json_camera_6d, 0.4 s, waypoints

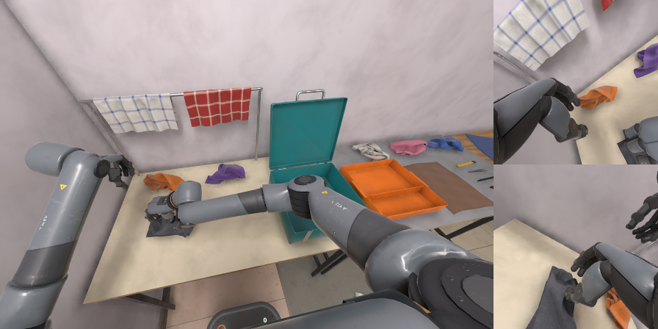R -329 210 634, -23 67 70, -97 -24 -10, 34, tips 17 22 123, 26 72 125, 6 72 125, -15 72 121. L -426 50 580, 0 70 71, 19 70 -69, 40, tips 17 -18 124, 26 -75 125, 6 -75 125, -15 -75 121. Base. Head -10 45. Camera 683, 0 -71 -71
{"right": {"position": [-0.329, 0.210, 0.634], "rotation": [-0.101, 0.700, -0.707, -0.967, -0.236, -0.096], "gripper": 0.034, "thumb": [0.017, 0.022, 0.123], "index": [0.026, 0.072, 0.125], "middle": [0.006, 0.072, 0.125], "ring": [-0.015, 0.072, 0.121]}, "left": {"position": [-0.426, 0.050, 0.580], "rotation": [0.982, -0.136, 0.133, 0.190, 0.698, -0.690], "gripper": 0.040, "thumb": [0.017, -0.018, 0.124], "index": [0.026, -0.075, 0.125], "middle": [0.006, -0.075, 0.125], "ring": [-0.015, -0.075, 0.121]}, "base": [0.000, 0.000, 0.000], "head": [-0.174, 0.786]}

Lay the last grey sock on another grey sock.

{"right": {"position": [-0.227, 0.196, 0.621], "rotation": [-0.227, 0.689, -0.688, -0.970, -0.223, 0.097], "gripper": 0.039, "thumb": [0.017, 0.018, 0.123], "index": [0.026, 0.075, 0.125], "middle": [0.006, 0.075, 0.125], "ring": [-0.015, 0.075, 0.121]}, "left": {"position": [-0.426, 0.051, 0.580], "rotation": [0.982, -0.136, 0.133, 0.190, 0.698, -0.690], "gripper": 0.039, "thumb": [0.016, -0.019, 0.124], "index": [0.026, -0.075, 0.125], "middle": [0.006, -0.075, 0.125], "ring": [-0.015, -0.076, 0.121]}, "base": [0.000, 0.000, 0.000], "head": [-0.173, 0.786]}
